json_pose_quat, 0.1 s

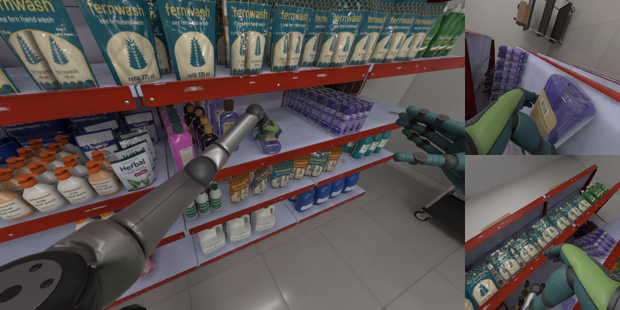R 496 -123 322, 13 99 8, 92 -15 35, 96, tips 15 -12 123, 21 106 124, 4 106 125, -13 107 122, -28 104 102. L 831 215 40, 41 31 -86, -62 79 0, 96, tips 15 11 123, 21 -104 125, 4 -106 125, -13 -106 122, -28 -104 103. Camera 127 41 465, 70 37 -61, 47 -88 0
{"right": {"position": [0.496, -0.123, 0.322], "rotation": [0.376, -0.421, -0.532, -0.631], "gripper": 0.096, "thumb": [0.015, -0.012, 0.123], "index": [0.021, 0.106, 0.124], "middle": [0.004, 0.106, 0.125], "ring": [-0.013, 0.107, 0.122], "little": [-0.028, 0.104, 0.102]}, "left": {"position": [0.831, 0.215, 0.040], "rotation": [0.253, -0.315, 0.911, 0.086], "gripper": 0.096, "thumb": [0.015, 0.011, 0.123], "index": [0.021, -0.104, 0.125], "middle": [0.004, -0.106, 0.125], "ring": [-0.013, -0.106, 0.122], "little": [-0.028, -0.104, 0.103]}}

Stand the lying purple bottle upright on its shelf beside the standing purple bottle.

{"right": {"position": [0.497, -0.123, 0.322]}, "left": {"position": [0.835, 0.217, 0.033], "rotation": [0.252, -0.311, 0.912, 0.085], "gripper": 0.077, "thumb": [0.015, -0.005, 0.124], "index": [0.021, -0.097, 0.126], "middle": [0.004, -0.094, 0.125], "ring": [-0.013, -0.095, 0.122], "little": [-0.028, -0.096, 0.107]}}
